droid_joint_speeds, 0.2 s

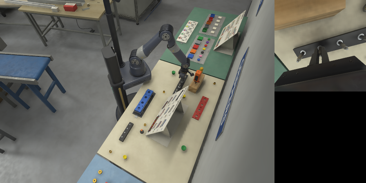R joints 34 48 96 0 36 18, 410 -238 36, 0 0 -100, -80 -60 0, 11. Torso joints 577. Base. Camera -299 -1101 1356, 17 57 -81, 92 -39 -9

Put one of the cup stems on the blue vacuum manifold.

[0.00, -0.14, 0.02, -0.01, 0.11, -0.02, 1.00, 0.000, 0.000, 0.000, 0.00]
